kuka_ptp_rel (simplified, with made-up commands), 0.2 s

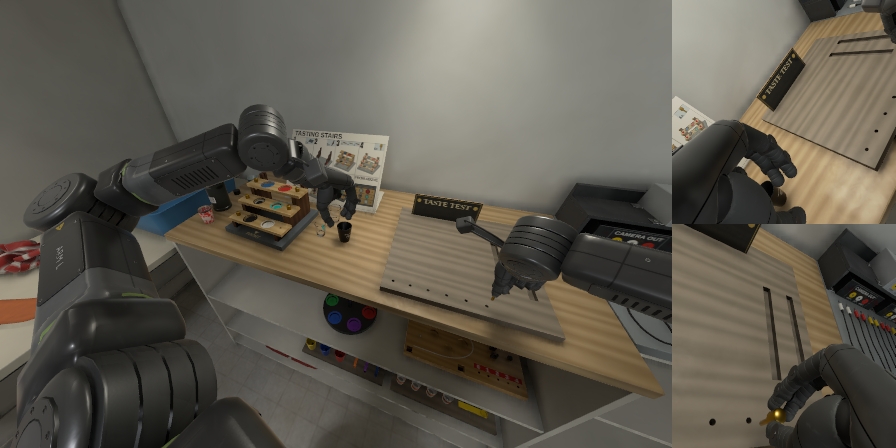R joints 104 18 -104 94 63 -80 95, 542 -33 96, 0 0 -100, 97 -24 0, 6, tips 15 35 124, 23 57 126, 5 56 125, -10 41 58, -22 41 53. L joints 134 81 -105 127 88 -71 34, 401 298 235, 9 -2 -100, -96 26 -9, 26, tips 15 -26 125, 24 -67 126, 6 -67 125, -10 -40 66, -22 -39 59. Torso joints 286. Base. Head 37 34. Camera 86 56 512, 63 50 -60, 60 -80 -3

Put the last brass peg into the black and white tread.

R: PTP_REL {A1 3.11, A2 1.29, A3 2.73, A4 5.94, A5 2.88, A6 -4.71, A7 2.28}
R: GRIP(0.0)
R: SET_ring({ring_x 0.1, ring_y 0.8, ring_z -1.3})
R: SET_little({little_x -0.4, little_y 1.0, little_z -1.4})
L: GRIP(26.1)
